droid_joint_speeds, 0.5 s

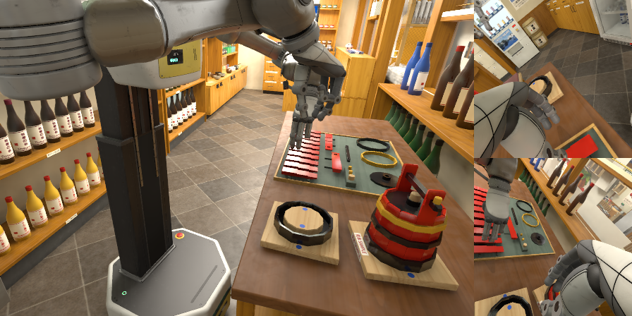R joints 55 66 -47 133 71 -65 28, 554 -154 1111, 0 0 -100, 64 77 0, 21, tips 16 32 134, 25 69 135, 7 69 135, -11 43 71. L joints 43 59 -60 130 70 -53 -9, 479 118 935, 0 0 -100, -13 99 0, 39, tips 14 -23 134, 26 -78 135, 6 -78 135, -11 -43 71. Torso joints 801. Base. Camera 642 -735 1267, -36 83 -43, 91 42 4

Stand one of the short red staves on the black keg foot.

[0.00, 0.00, 0.00, 0.00, 0.00, 0.00, 0.00, 0.80, 0.000, 0.000, 0.000, 0.000, 0.000, 0.000, 0.000, 0.000, 0.000, 0.000, 0.000, 0.000, -0.15, -0.12, -0.11, -0.19, -0.17, 0.11, -0.13, 0.65, 0.001, -0.003, 0.000, 0.000, 0.002, 0.000, 0.000, 0.003, 0.000, 0.001, 0.000, 0.000, 0.000, 0.000, 0.000, 0.000]
